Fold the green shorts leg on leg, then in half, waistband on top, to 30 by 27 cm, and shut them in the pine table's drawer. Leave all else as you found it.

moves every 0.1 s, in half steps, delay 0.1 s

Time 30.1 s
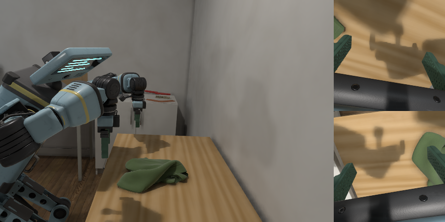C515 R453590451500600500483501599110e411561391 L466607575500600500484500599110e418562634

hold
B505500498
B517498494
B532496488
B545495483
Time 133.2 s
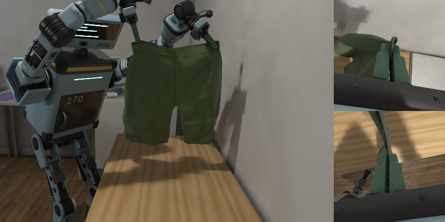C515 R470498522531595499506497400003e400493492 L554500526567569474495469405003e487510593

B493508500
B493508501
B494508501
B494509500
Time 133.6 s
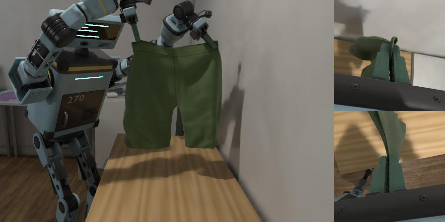C515 R470498527531595500507497400003e399493497 L554500531567569474495469405003e487510598

B494508500
B493508500
B494507500
B494507500
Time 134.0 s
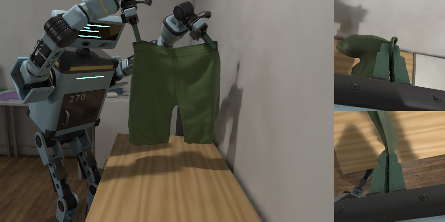C515 R470498531531595499507497400003e399493501 L554500536567569474495469405003e487510602

B495507500
B495506500
B496505500
B496505500
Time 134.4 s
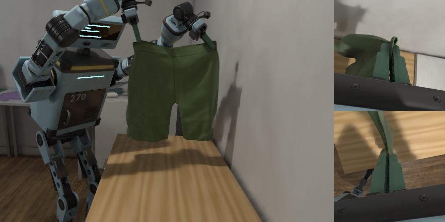C515 R470498535531595499507497400003e399493505 L554501539567569474495469405003e487510606

B496505500
B497504500
B498503501
B498503501
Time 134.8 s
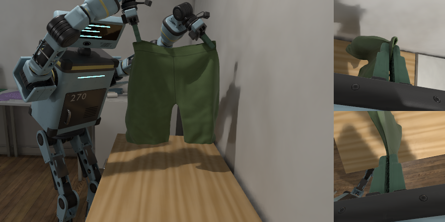C515 R470498538531595499507497400003e399493508 L554500542567569474495469405003e487510609

hold
B499501499
hold
hold
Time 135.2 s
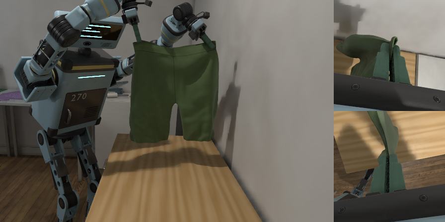C515 R470498538531595499507497400003e399493509 L554500543567569474495469405003e487510610

hold
hold
hold
hold
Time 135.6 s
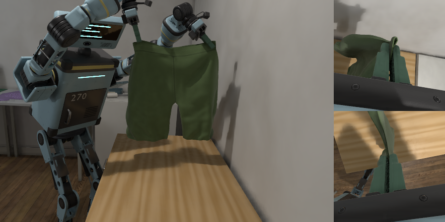C515 R470498538531595499507497400003e399493509 L554500542567569474495469405003e487510610

hold
hold
hold
hold
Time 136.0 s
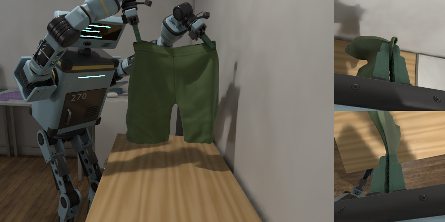C515 R470498538531595499507497400003e399493509 L554500542567569474495469405003e487510610

hold
hold
hold
hold
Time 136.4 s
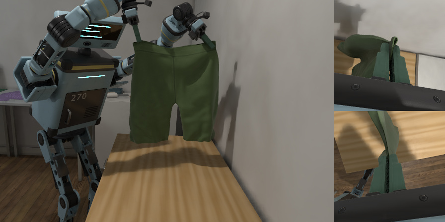C515 R470498538531595499507497400003e399493509 L554500543567569474495469405003e487510610

hold
hold
hold
hold
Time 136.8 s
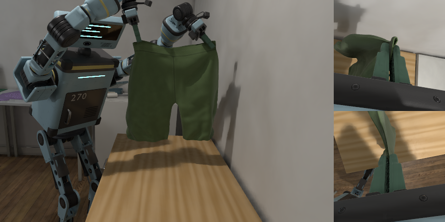C515 R470498538531595499507497400003e399493509 L554500543567569474495469405003e487510610

hold
hold
hold
hold
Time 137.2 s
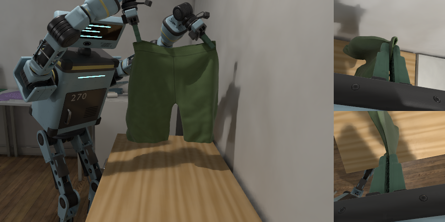C515 R470498538531595499507497400003e399493509 L554500542567569474495469405003e487510610

hold
hold
hold
hold
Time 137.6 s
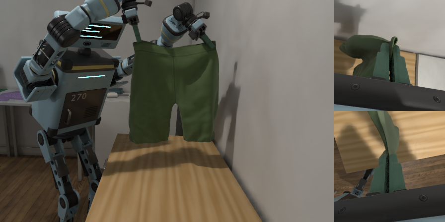C515 R470498538531595499507497400003e399493509 L554500543567569474495469405003e487510610

hold
hold
hold
hold
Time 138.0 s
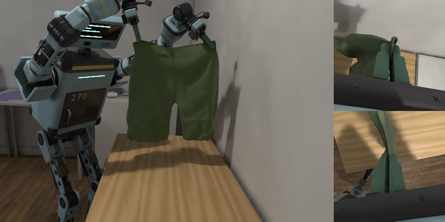C515 R470498538531595499507497400003e399493509 L554500543567569474495469405003e487510610

hold
hold
hold
hold
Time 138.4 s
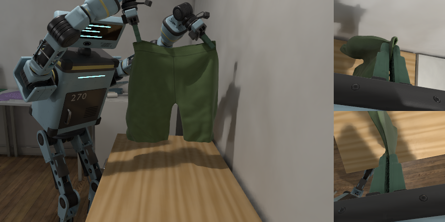C515 R470498538531595499507497400003e399493509 L554500543567569474495469405003e487510610

hold
hold
hold
hold
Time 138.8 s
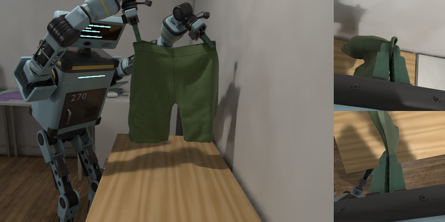C515 R470498538531595499507497400003e399493509 L554500542567569474495469405003e487510610

hold
hold
hold
hold
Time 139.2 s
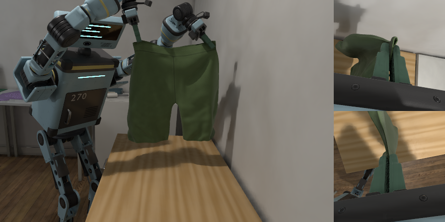C515 R470498538531595499507497400003e399493509 L554500543567569474495469405003e487510610

hold
hold
hold
hold
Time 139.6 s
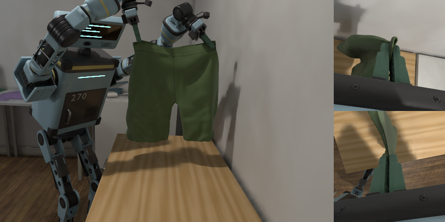C515 R470498538531595499507497400003e399493509 L554500543567569474495469405003e487510610

hold
hold
hold
hold
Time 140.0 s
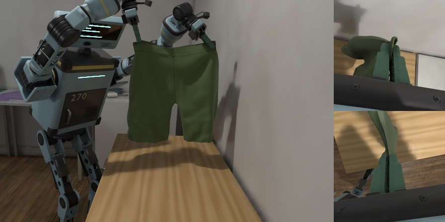C515 R470498538531595499507497400003e399493509 L554500542567569474495469405003e487510610

hold
hold
hold
hold
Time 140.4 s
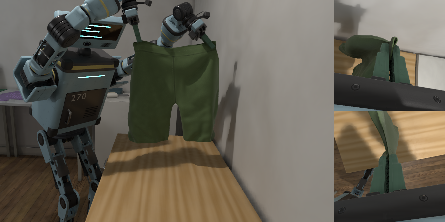C515 R470498538531595499507497400003e399493509 L554500543567569474495469405003e487510610

hold
hold
hold
hold
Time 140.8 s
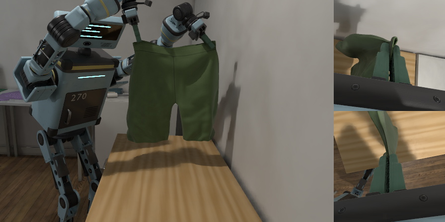C515 R470498538531595499507497400003e399493509 L554500543567569474495469405003e487510610

hold
hold
hold
hold
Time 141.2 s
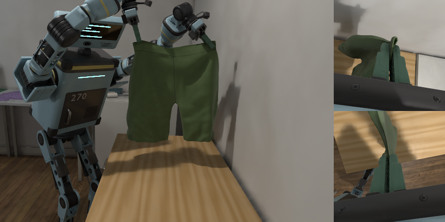C515 R470498538531595499507497400003e399493509 L554500543567569474495469405003e487510610

hold
hold
hold
hold
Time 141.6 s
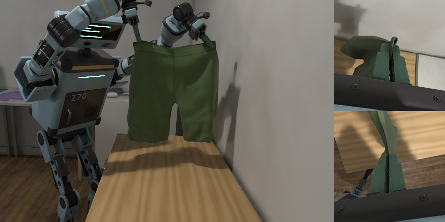C515 R470498538531595499507497400003e399493509 L554500543567569474495469405003e487510610

hold
hold
hold
hold
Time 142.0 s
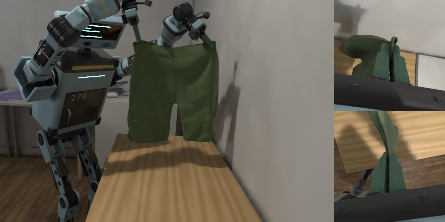C515 R470498538531595499507497400003e399493509 L554500543567569474495469405003e487510610

hold
hold
hold
hold
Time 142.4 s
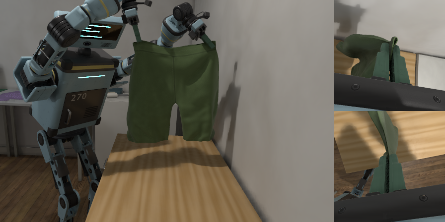C515 R470498538531595499507497400003e399493509 L554500543567569474495469405003e487510610

hold
hold
hold
hold
